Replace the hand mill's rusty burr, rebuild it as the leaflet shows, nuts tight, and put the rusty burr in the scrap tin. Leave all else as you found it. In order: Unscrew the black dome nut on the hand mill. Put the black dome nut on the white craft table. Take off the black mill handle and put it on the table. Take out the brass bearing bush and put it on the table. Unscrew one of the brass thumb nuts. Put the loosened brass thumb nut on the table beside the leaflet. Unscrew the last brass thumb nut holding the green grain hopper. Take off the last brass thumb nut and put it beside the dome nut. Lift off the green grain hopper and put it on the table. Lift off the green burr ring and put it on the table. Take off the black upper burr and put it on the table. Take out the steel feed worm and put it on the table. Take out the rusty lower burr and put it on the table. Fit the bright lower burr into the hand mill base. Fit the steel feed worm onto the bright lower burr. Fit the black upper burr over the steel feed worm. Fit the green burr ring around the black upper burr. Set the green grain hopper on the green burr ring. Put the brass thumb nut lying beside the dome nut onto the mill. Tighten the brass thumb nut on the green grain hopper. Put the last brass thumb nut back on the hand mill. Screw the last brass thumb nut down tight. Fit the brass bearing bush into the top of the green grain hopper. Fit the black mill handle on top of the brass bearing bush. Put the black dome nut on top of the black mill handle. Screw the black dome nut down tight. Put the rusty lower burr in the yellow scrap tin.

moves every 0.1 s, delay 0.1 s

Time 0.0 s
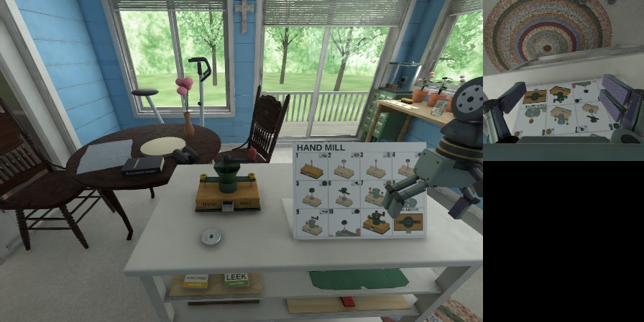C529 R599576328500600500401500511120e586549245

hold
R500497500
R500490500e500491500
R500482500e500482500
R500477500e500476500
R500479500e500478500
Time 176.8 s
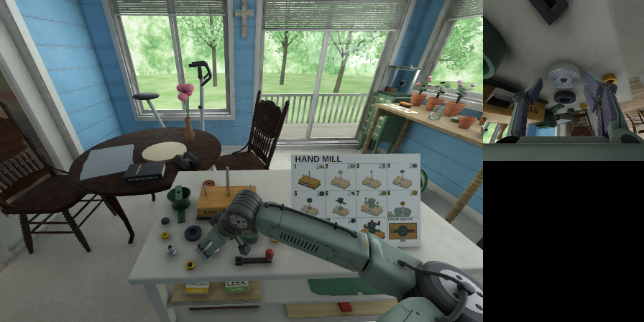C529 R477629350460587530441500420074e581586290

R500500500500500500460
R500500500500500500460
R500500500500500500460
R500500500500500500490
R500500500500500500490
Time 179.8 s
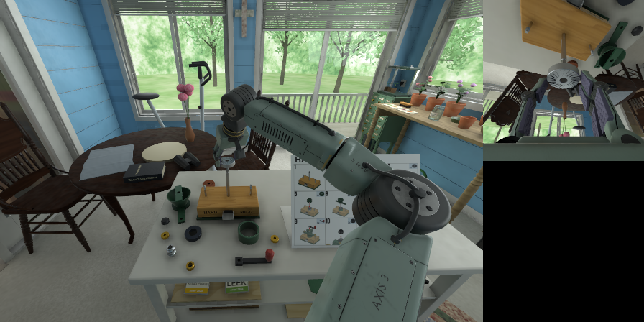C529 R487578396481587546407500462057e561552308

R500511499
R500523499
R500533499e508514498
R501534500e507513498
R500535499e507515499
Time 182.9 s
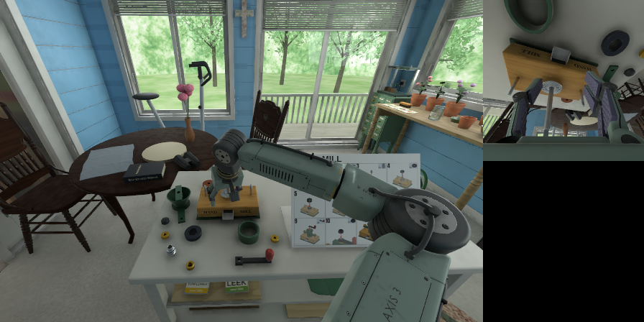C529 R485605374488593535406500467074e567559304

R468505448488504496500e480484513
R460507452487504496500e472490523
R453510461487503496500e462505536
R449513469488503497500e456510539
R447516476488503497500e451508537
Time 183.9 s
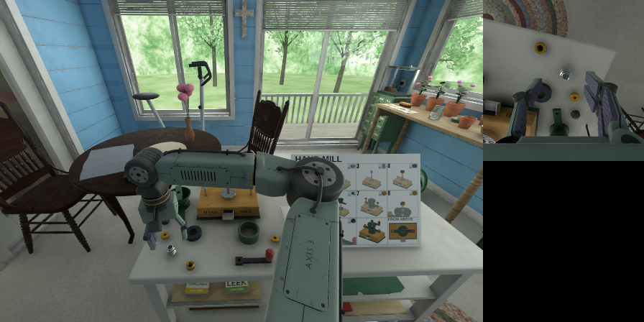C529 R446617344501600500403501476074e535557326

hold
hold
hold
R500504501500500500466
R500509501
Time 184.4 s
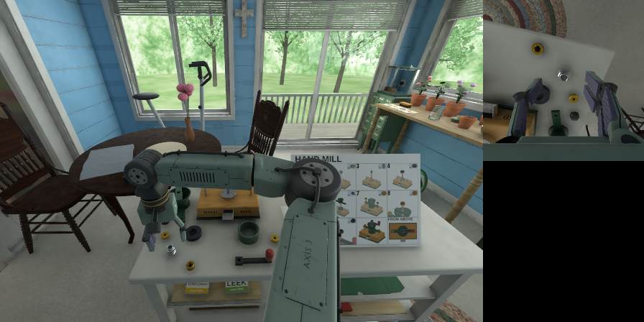C529 R446618344500600500403500477074e534558327

R500512500
R500512500
R500511500
R500512500
R500512500
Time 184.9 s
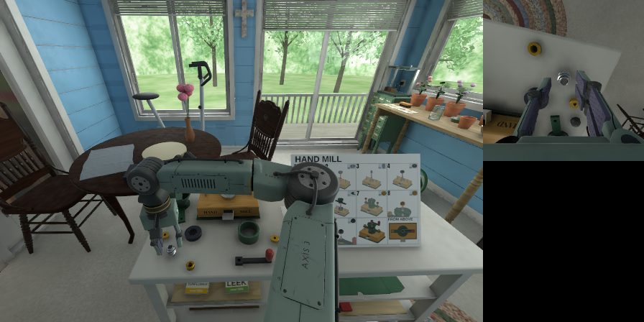C529 R446623344501600500403501477040e534560328

R500510500
R500506500
hold
hold
hold
R500500500500500501460
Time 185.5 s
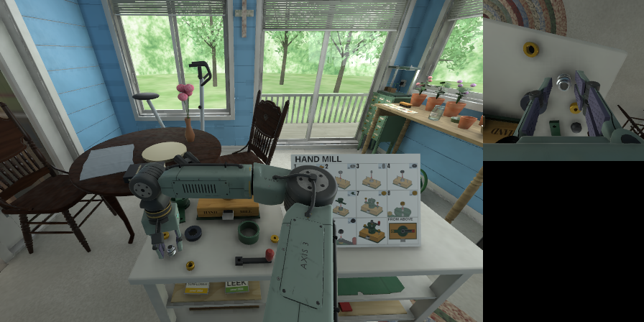C529 R446627344501600500403501477040e535563328

hold
hold
hold
hold
hold
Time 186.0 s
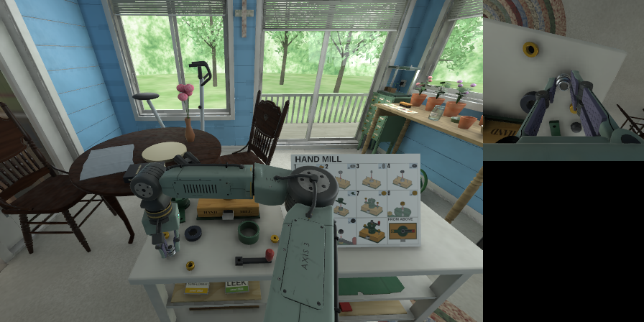C529 R446627344500600500403500477024e535563328

hold
hold
hold
hold
R501493502
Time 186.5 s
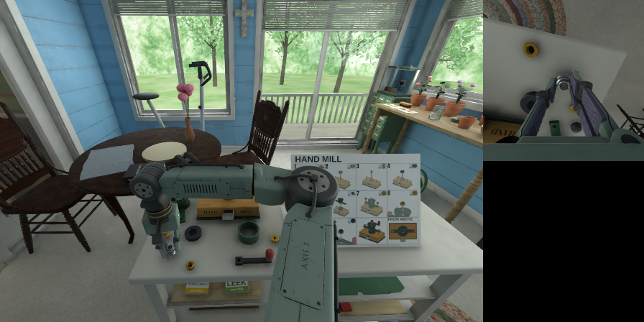C529 R446627344500600500403500477024e535563328

R503481504e500490497
R510467512e505483493
R518459522e508482491
R525455532e510483490
R527458535499501499500
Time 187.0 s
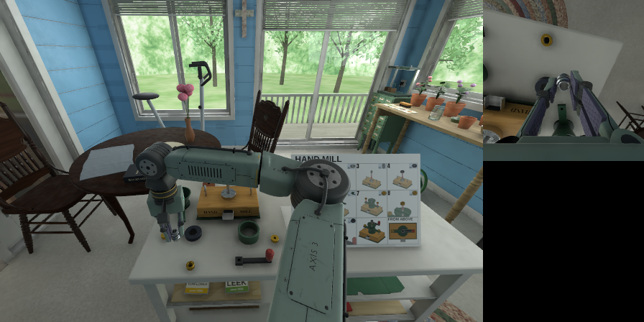C529 R451613350499600500403499477024e537557326

R529459538
R530460539
R531461539e501487494
R531463539501501499500e498486495
R532465541e494487497
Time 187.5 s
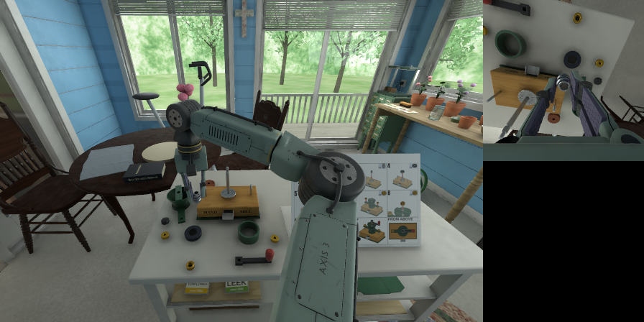C529 R466592370500600499403500478024e540551322

R532466542e489489500
R533469543e486491502
R532472542501501500500e482492504
R527482536
R521495527
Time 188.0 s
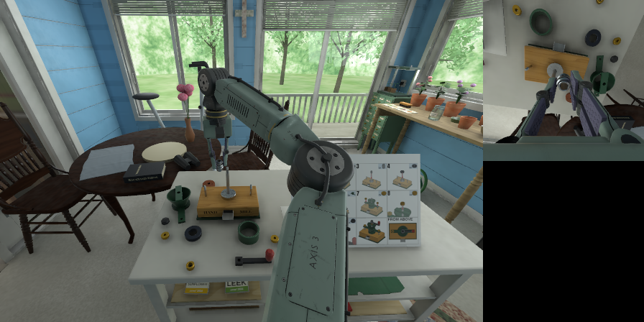C529 R483576391499600499402499479024e534546323

R512503516
R505504507
R501501502501500499500
hold
hold
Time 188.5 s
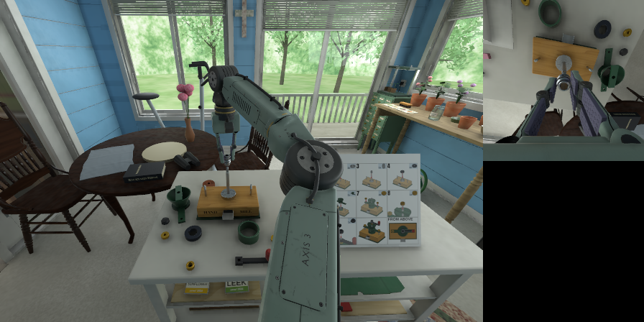C529 R487576397500600500402500479023e530547324

hold
R499510499
R499521499
R500530500
R500531500e512512500
R500531500e511512500
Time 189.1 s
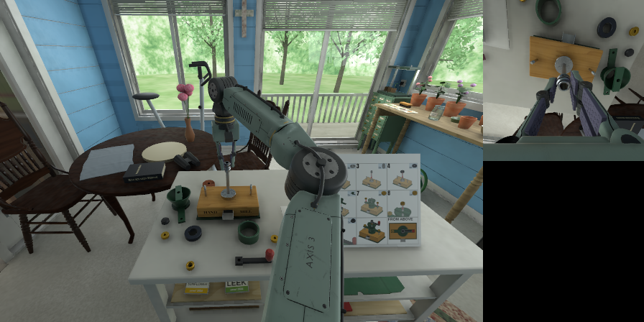C529 R487585397501600500402501479023e533550325

R500531500e510512500
R500532500
R500531500
R500528499
R500524500
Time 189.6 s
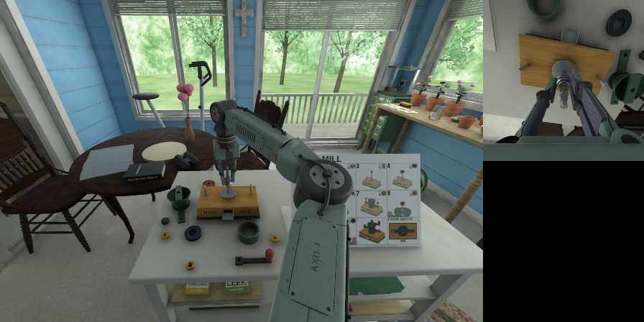C529 R487601397501600500402501479023e539557325

R500517500
R500512500
hold
hold
R500501500
hold
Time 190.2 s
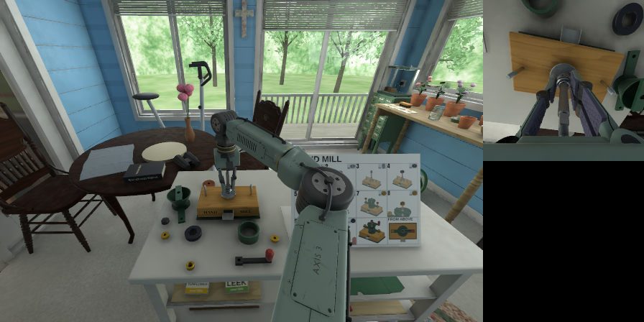C529 R487608397500600500402500479024e541562325

R500501500500500500540
R500501500500500500540
R500501500500500500540
R500500500500500500540
R500500500500500500538
hold
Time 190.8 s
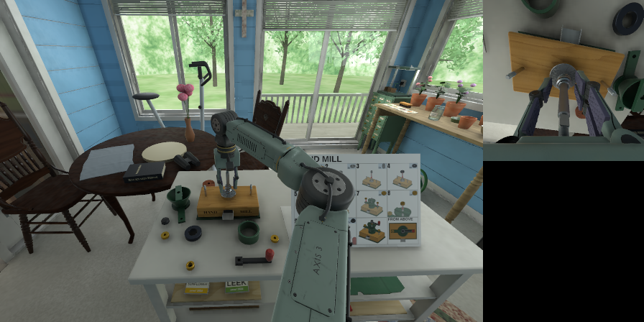C529 R487608397500600500402500479045e541562325

hold
hold
hold
hold
R500498499
R497489496
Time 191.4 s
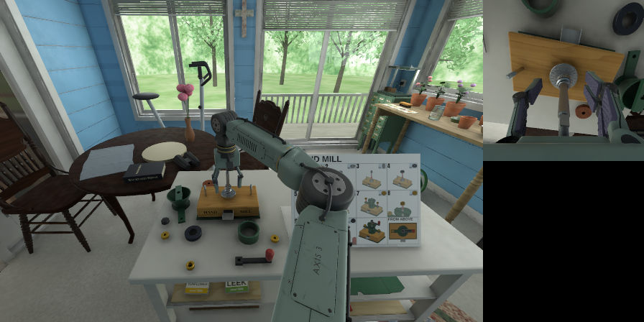C529 R487608397500600500402500479074e541562325

R493480491501500500500e500487496
R482480479503500501500e507486492
R472489466505500501500e513490490
R465501458508499502500e517494489
R465511458511499502500e518498489
